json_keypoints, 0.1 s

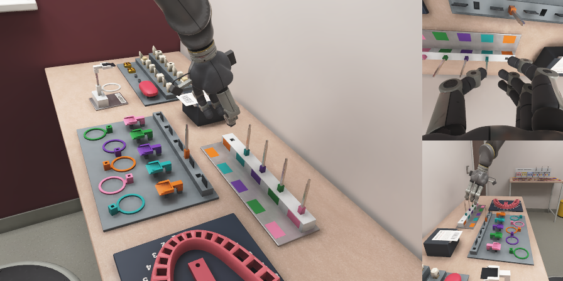R 683 254 1030, 30 24 -93, -55 83 3, 25, tips 0 -25 176, 30 39 179, 0 23 178, -30 25 178. Base. Camera 722 -516 1463, -8 83 -56, 99 12 4
{"arm": {"points": [647.0, 225.8, 1141.1, 695.1, 235.5, 1029.3, 670.4, 272.6, 1030.9], "thumb": [0.0, -25.2, 176.1], "index": [30.3, 39.2, 178.5], "middle": [0.0, 22.7, 178.0], "ring": [-30.3, 24.9, 178.1]}, "base": [0.0, 0.0, 0.000]}

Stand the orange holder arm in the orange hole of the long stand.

{"arm": {"points": [596.4, 218.7, 1144.9, 642.8, 229.0, 1032.5, 618.7, 266.2, 1034.7], "thumb": [0.0, -25.4, 176.4], "index": [30.3, 38.9, 178.5], "middle": [0.0, 23.0, 178.5], "ring": [-30.3, 24.7, 177.7]}}
